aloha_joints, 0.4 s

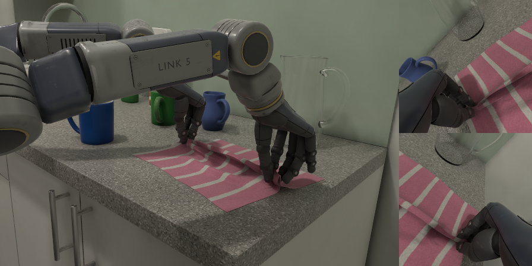R joints -47 57 67 74 -47 -63 -8, 630 -126 29, 0 0 -100, 98 -18 0, 0, tips 15 36 125, 21 48 125, 4 47 125, -12 47 121, -28 91 109. L joints 23 66 -73 61 45 -59 28, 674 119 28, 0 0 -100, -98 18 0, 0, tips 15 -37 125, 22 -50 126, 4 -50 125, -12 -47 122, -28 -49 109. Torso joints 633. Camera 134 -397 245, 72 64 -27, 67 -74 4
[0.405, 1.154, -1.276, 1.070, 0.777, -1.024, 0.488, 0.00, 0.015, -0.037, 0.125, 0.022, -0.050, 0.126, 0.004, -0.050, 0.125, -0.012, -0.047, 0.122, -0.028, -0.049, 0.109, -0.816, 1.001, 1.175, 1.300, -0.822, -1.097, -0.139, 0.00, 0.015, 0.036, 0.125, 0.021, 0.048, 0.125, 0.004, 0.047, 0.125, -0.012, 0.047, 0.121, -0.028, 0.091, 0.109, 0.633]

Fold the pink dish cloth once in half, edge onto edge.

[0.407, 1.190, -1.257, 1.089, 0.800, -1.068, 0.485, 0.00, 0.016, -0.053, 0.120, 0.020, -0.042, 0.122, 0.004, -0.048, 0.124, -0.012, -0.047, 0.122, -0.027, -0.049, 0.109, -0.813, 1.050, 1.169, 1.319, -0.854, -1.135, -0.161, 0.00, 0.017, 0.051, 0.121, 0.020, 0.041, 0.122, 0.004, 0.045, 0.124, -0.012, 0.048, 0.122, -0.027, 0.091, 0.109, 0.633]
